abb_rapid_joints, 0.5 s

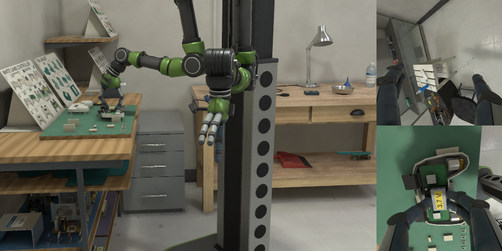R joints 51 -19 119 18 -64 153, 304 -452 74, 0 1 -100, -89 45 0, 27, tips 0 -22 146, 12 21 147, -12 21 147. L joints 43 -13 123 -1 -114 -1, 346 470 131, 43 40 -81, -60 -54 -59, 126, tips 0 75 145, 12 -74 147, -12 -74 147. Torso joints 751. Base. Camera 912 1348 474, -47 -84 -26, -87 49 -1
T_ROB_R: MoveAbsJ [51.4,-19.1,118.9,17.5,-63.8,153.0], vmax, fine, tool0;
T_ROB_R: g_MoveTo 26.6;
T_ROB_R: Set_thumb [0.0,-22.3,145.6];
T_ROB_R: Set_index [11.5,21.2,146.9];
T_ROB_R: Set_middle [-11.5,21.5,146.8];
T_ROB_L: MoveAbsJ [43.1,-12.6,123.0,-0.7,-114.3,-1.1], vmax, fine, tool0;
T_ROB_L: g_MoveTo 126.1;
T_ROB_L: Set_thumb [0.0,75.2,145.4];
T_ROB_L: Set_index [11.5,-74.1,146.5];
T_ROB_L: Set_middle [-11.5,-74.1,146.5];
Set_torso [750.8];
Set_base [0.0,0.0,0.0];

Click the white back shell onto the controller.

T_ROB_R: MoveAbsJ [51.5,-19.0,120.5,17.4,-65.4,153.5], vmax, fine, tool0;
T_ROB_R: g_MoveTo 30.5;
T_ROB_R: Set_thumb [0.0,-23.7,145.6];
T_ROB_R: Set_index [11.5,23.4,146.8];
T_ROB_R: Set_middle [-11.5,23.6,146.6];
Set_base [-0.1,-0.1,0.0];
